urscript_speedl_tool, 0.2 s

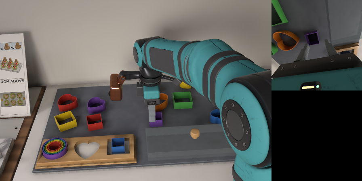R 15 670 841, 0 100 0, 1 0 -100, 54. Camera 734, -3 57 82, 100 6 0

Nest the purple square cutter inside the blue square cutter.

speedl(in_tool([0.008, -0.006, 0.003, 0.00, 0.00, 0.00]), a=5)
rq_move(130)
